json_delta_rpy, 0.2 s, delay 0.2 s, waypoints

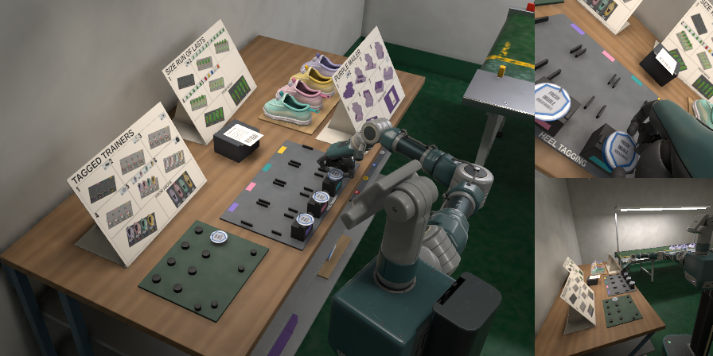R 551 -491 891, 1 -1 -100, 95 31 0, 27, tips 16 18 106, 16 76 107, 6 43 72, -10 40 64, -22 39 58. Base. Camera -296 718 2115, 52 -55 -65, -72 -69 0

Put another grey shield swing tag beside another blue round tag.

{"arm": {"position": {"x": 0.0, "y": -0.5, "z": -0.9}, "grip": 0.27, "thumb": {"thumb_x": -0.2, "thumb_y": 1.1, "thumb_z": 0.1}, "index": {"index_x": 0.0, "index_y": 0.6, "index_z": 0.5}, "middle": {"middle_x": 0.0, "middle_y": 0.0, "middle_z": -0.1}, "ring": {"ring_x": -0.1, "ring_y": 0.1, "ring_z": -0.3}, "little": {"little_x": 0.7, "little_y": 0.0, "little_z": 0.5}}, "base": {"forward": 0.0, "left": -0.3, "turn_left": 0.0}}
